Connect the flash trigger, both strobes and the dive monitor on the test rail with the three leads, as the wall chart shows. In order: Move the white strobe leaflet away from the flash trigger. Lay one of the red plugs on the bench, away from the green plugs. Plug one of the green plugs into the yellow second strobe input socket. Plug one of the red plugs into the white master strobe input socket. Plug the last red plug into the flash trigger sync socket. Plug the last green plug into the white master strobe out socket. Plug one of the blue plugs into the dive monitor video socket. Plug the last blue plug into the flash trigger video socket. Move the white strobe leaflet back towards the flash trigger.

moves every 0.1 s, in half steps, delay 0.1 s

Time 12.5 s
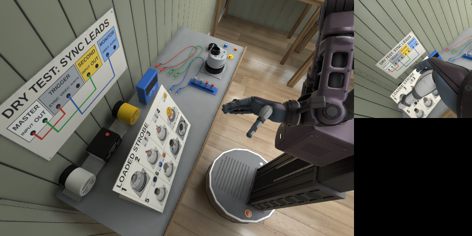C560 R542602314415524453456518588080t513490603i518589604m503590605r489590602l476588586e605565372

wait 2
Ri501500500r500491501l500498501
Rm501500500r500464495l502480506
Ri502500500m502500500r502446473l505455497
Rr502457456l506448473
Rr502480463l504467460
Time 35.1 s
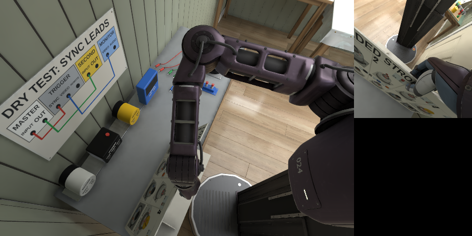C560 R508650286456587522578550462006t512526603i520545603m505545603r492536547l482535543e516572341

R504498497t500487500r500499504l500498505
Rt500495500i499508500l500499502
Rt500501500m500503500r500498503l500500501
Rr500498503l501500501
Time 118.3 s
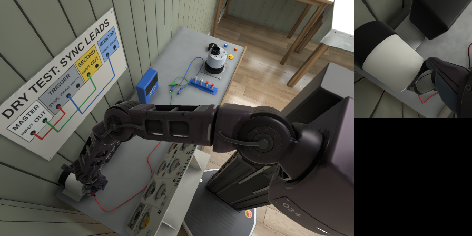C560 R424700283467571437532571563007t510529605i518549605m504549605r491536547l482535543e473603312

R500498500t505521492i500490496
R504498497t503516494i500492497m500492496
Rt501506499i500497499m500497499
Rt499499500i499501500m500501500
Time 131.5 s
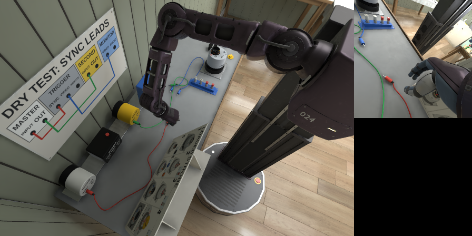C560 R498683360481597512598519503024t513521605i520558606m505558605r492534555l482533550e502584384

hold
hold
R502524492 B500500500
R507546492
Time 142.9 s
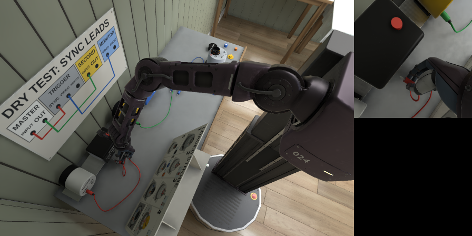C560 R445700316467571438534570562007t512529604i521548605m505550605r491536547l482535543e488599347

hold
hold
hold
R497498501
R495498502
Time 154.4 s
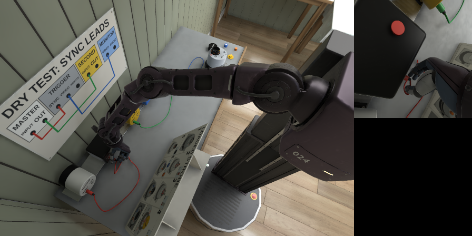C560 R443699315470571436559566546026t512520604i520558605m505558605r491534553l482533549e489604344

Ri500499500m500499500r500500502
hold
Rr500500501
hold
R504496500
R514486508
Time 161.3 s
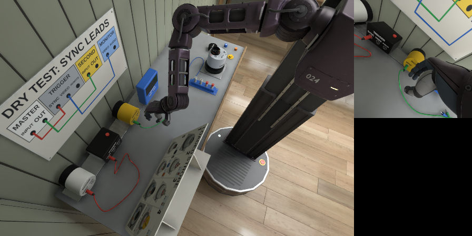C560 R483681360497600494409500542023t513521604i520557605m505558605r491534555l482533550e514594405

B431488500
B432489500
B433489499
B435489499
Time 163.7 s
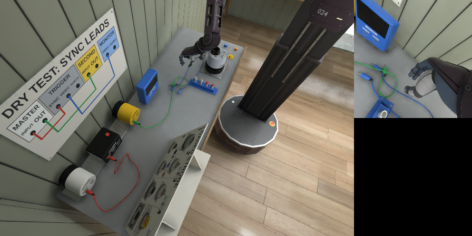C560 R518685444497600494409500542023t513521604i520557605m505558605r491534555l482533550e553596485

R475526520
R482520515
R488512509
R493508505
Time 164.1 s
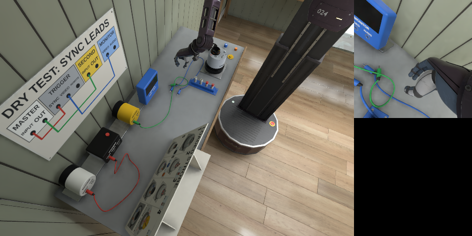C560 R513690447497600494409500542023t513521604i520557605m505558605r491534555l482533550e553598484

hold
hold
R502498501
hold
hold
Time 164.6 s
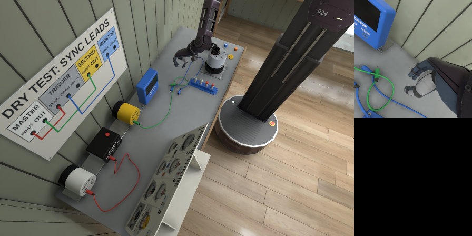C560 R511691448497600494409500542023t513521604i520557605m505558605r491534555l482533550e553598484

hold
R495514488499502502500
R490530476496502503500
R486544463495504502500
R484550459494504503500
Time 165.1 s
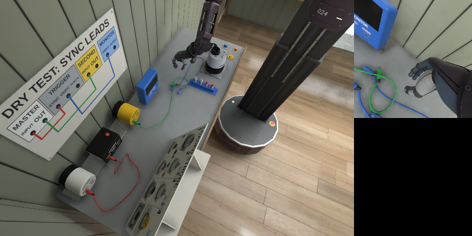C560 R510695446496600492410500543023t513521604i520557605m505558605r491534555l482533550e554601480

R486546467
R491536479498502504500
R495530488
R500524496
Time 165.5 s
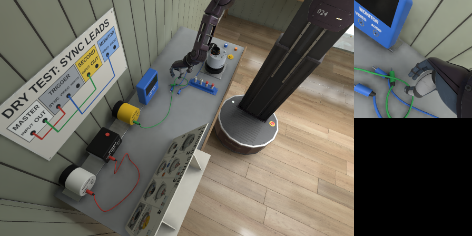C560 R507705439494599490411500546023t513521604i520557605m505558605r491534555l482533550e557612469

R502512496
R503502499
hold
Rt500505500i500495500m500495500
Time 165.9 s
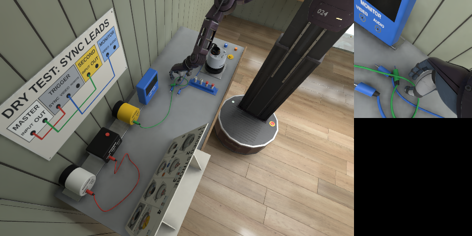C560 R506708438494599489411500546023t513521604i520557605m505558605r491534555l482533550e557613467

hold
Ri500494500m500495500
Rt500504500i500494500m500495500
Rt500504500i500494500m500495500
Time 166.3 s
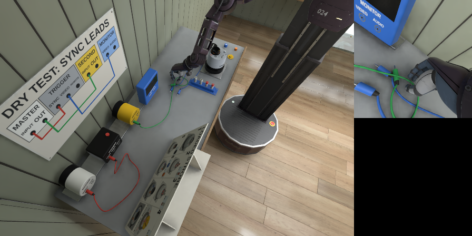C560 R507708439494599489411500546014t513526604i520552606m505553605r491534555l482533550e557613468

Rt500504500i500494500m500495500
Rt500504500i500494500m500495500
Rt500504500i500495500m500495500
Rt500504500i500493499m500495500
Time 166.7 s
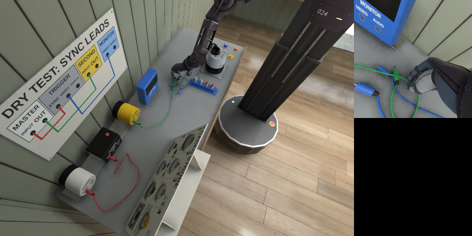C560 R507708439494599489411499546004t513530604i520546606m505547605r491534555l482533550e557613468

Rt500505500i500494498m500494500
Rt500507499m500494499
Rt500506498i499497499m500497498
Rt500512496i497494498m499494496r500500499l500500499
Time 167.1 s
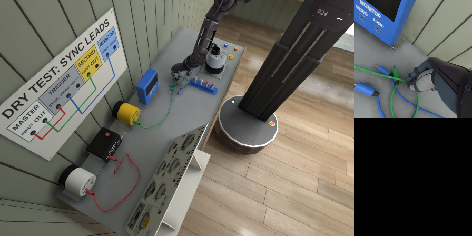C560 R507708439494599489411499546000t513530606i521542605m506543607r491534555l482533550e557613468

Rt501517494i496492497m499492495r500500497l500500498
Rt501518494i497491497m499491496l501500498
Rl501501498
Rr500500498l501501498
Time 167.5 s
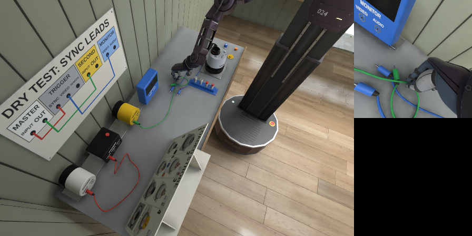C560 R507708439494599489411499546000t513531605i520541605m506543606r491534553l482533548e557613468

Rm498491495r500500498
Rt501518494r500500498l500500498
Rr500500498l500500498
Rm497490495r500500498
Rr500501498l500500498
Ri495492497r500501498
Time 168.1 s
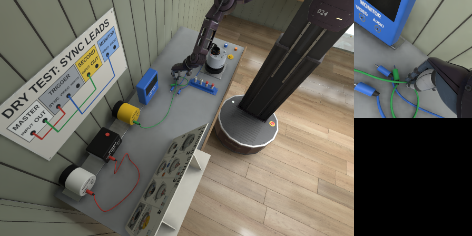C560 R507708439494599489411499546000t513532605i522540605m506543607r492534550l482534545e557613468

Rl500501499
Rr500501499l500501499
Ri498493497
Rr500501499
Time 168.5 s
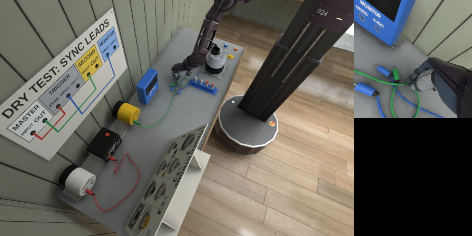C560 R507708439494599489411499546000t511532605i520538604m503542606r492535547l482535543e557613468

Rr500501499
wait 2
R503478495492500498500
R505458491486500497500
R506450489483500498500
R506448489483500498500
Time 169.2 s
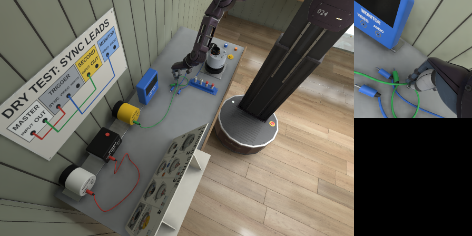C560 R507704437495599484411503546000t511532605i520538604m503542606r492536547l482535543e556610471

R505444487484500496500
R504440484484500496500
R502436483484500496500
R500430479484500496500
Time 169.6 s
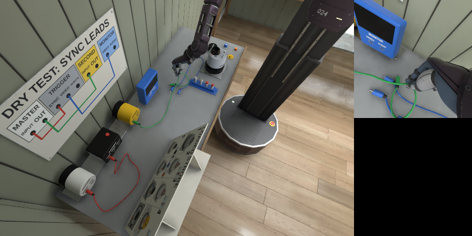C560 R508690434498596471411512545000t511532605i520538604m503542606r492536547l482535543e553599481

R499424477482500495500
R500424475482500495500
R502424476484500496500
R500424475484500496500
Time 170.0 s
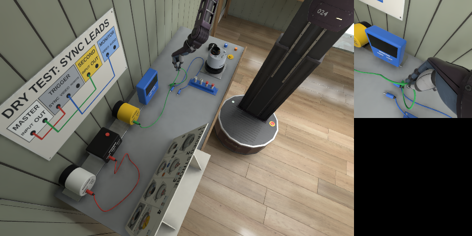C560 R507676429501592461412519543000t511532605i520538604m503542606r492536547l482535543e553593486

R500426475484500496500
R501430473484500496500
R502440467486500497500
R503450461488500498500
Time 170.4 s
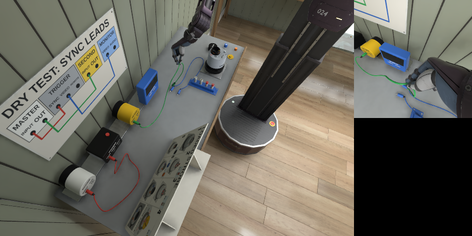C560 R507660424503587450413527541000t511532605i520538604m503542606r492536547l482535543e553587491

R505464453490500497500
R508476448493500496500
R509488443495500497500e487504461
R511494435496500498500e488510455
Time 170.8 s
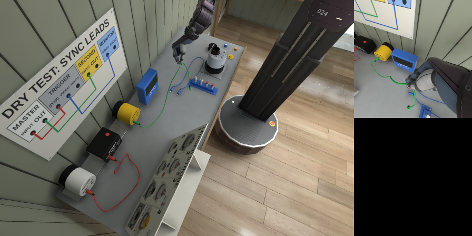C560 R508652414505583444413532539000t511532605i520538604m503542606r492536547l482535543e552586488

R512498433496500498500e489512450
R513504434e490514447
R512502433498502499500e493516446
R513504434498502499500
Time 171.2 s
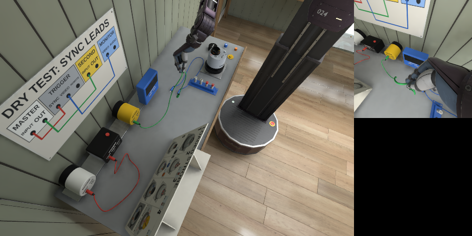C560 R510652400507581442414534538000t511532605i520538604m503542606r492536547l482535543e549588478

R513502434496500498500
R512502436
R512502433498500499500
R513502432498500499500
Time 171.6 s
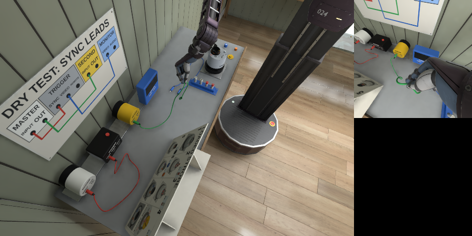C560 R513653384508580441415536538000t511532605i520538604m503542606r492536547l482535543e549593462

R514502433496500498500
R513500434
R512500436498502499500
R511502438498502499500
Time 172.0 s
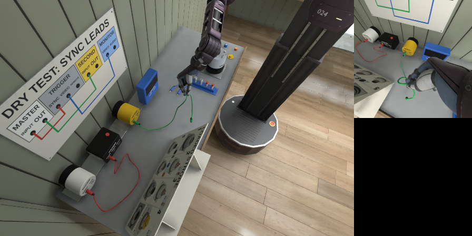C560 R515653371509579440415538537000t511532605i520538604m503542606r492536547l482535543e550595452

R511502447498500499500
R510500457498500499500
R508498473
R506498485
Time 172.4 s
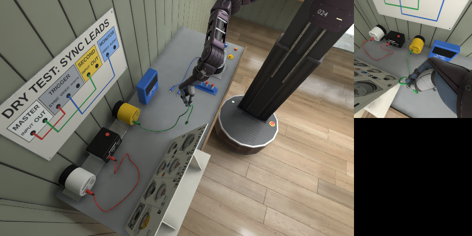C560 R516654359510578439416539537000t511532605i520538604m503542606r492536547l482535543e554596441

R504498493
hold
hold
hold
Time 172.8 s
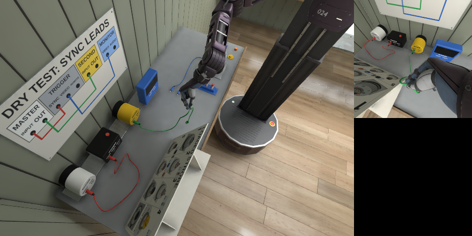C560 R517654357510578439416540537000t511532605i520538604m503542606r492536547l482535543e555596438

hold
hold
hold
hold
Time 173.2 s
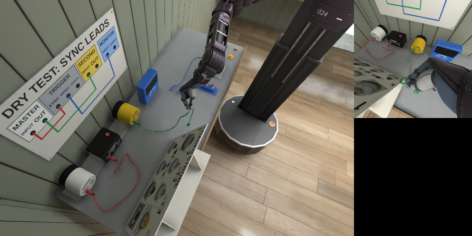C560 R517654357509578439416539537000t511532605i520538604m503542606r492536547l482535543e555596438

hold
hold
hold
hold
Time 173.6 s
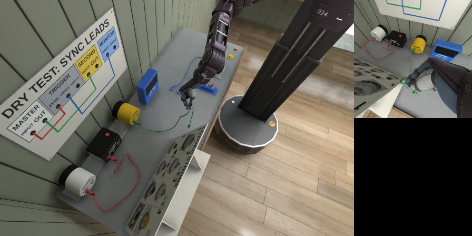C560 R517654357509578439416539537000t511532605i520538604m503542606r492536547l482535543e555596438

hold
hold
hold
hold
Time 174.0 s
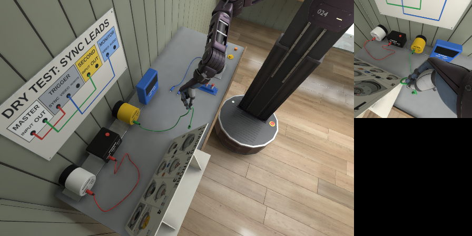C560 R517654357509578439416539537000t511532605i520538604m503542606r492536547l482535543e555596438

hold
hold
hold
hold
